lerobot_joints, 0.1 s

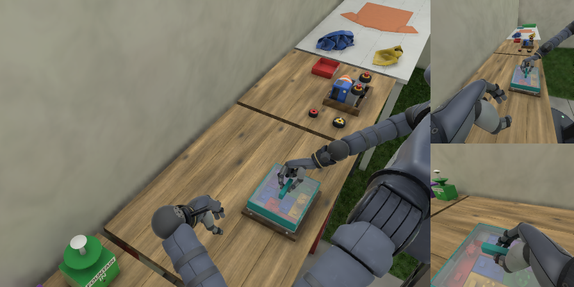R joints 21 51 -66 118 12 -33 83, 396 -72 92, -4 57 -82, 99 13 4, 10, tips 18 33 124, 25 58 125, 6 58 124, -10 44 55, -22 42 51. L joints 9 59 -1 104 106 -85 -19, 397 301 265, -38 -37 -85, -69 73 -1, 34, tips 15 -22 124, 24 -71 125, 6 -71 125, -10 -41 65, -21 -39 60. Torso joints 792. Base. Camera 50 727 1054, 48 -56 -67, -75 -67 2
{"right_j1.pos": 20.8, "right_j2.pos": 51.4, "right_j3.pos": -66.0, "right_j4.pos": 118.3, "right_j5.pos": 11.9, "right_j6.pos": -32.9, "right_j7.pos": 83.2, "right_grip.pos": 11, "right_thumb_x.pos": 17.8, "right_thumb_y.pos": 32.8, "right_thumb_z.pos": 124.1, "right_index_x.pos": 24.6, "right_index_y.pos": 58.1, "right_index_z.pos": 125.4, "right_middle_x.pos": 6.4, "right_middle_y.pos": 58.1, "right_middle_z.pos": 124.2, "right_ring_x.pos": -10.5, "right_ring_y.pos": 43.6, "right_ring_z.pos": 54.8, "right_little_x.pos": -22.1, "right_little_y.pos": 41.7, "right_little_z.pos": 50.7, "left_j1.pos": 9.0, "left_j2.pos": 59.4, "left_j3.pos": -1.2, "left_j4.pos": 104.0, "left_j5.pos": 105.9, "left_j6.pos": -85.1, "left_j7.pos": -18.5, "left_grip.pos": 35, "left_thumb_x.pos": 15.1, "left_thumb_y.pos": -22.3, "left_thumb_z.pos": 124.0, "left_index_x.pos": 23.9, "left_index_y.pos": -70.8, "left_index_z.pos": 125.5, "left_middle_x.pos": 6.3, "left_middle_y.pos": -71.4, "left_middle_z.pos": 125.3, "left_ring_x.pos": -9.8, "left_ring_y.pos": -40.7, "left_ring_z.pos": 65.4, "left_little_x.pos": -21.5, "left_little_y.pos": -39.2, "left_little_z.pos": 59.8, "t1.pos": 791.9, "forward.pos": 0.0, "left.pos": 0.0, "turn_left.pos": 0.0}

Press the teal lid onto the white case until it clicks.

{"right_j1.pos": 20.0, "right_j2.pos": 50.0, "right_j3.pos": -66.6, "right_j4.pos": 115.3, "right_j5.pos": 11.5, "right_j6.pos": -31.9, "right_j7.pos": 83.5, "right_grip.pos": 0, "right_thumb_x.pos": 18.5, "right_thumb_y.pos": 56.1, "right_thumb_z.pos": 115.7, "right_index_x.pos": 21.7, "right_index_y.pos": 47.5, "right_index_z.pos": 121.3, "right_middle_x.pos": 5.7, "right_middle_y.pos": 49.6, "right_middle_z.pos": 120.3, "right_ring_x.pos": -10.8, "right_ring_y.pos": 42.7, "right_ring_z.pos": 55.5, "right_little_x.pos": -21.2, "right_little_y.pos": 40.9, "right_little_z.pos": 51.6, "left_j1.pos": 10.4, "left_j2.pos": 59.2, "left_j3.pos": -2.1, "left_j4.pos": 103.2, "left_j5.pos": 105.8, "left_j6.pos": -85.6, "left_j7.pos": -18.4, "left_grip.pos": 35, "left_thumb_x.pos": 15.2, "left_thumb_y.pos": -21.8, "left_thumb_z.pos": 124.0, "left_index_x.pos": 23.9, "left_index_y.pos": -71.5, "left_index_z.pos": 125.5, "left_middle_x.pos": 6.3, "left_middle_y.pos": -71.4, "left_middle_z.pos": 125.3, "left_ring_x.pos": -9.8, "left_ring_y.pos": -40.7, "left_ring_z.pos": 64.8, "left_little_x.pos": -21.3, "left_little_y.pos": -39.2, "left_little_z.pos": 59.8, "t1.pos": 790.0, "forward.pos": 0.1, "left.pos": 0.0, "turn_left.pos": 0.0}
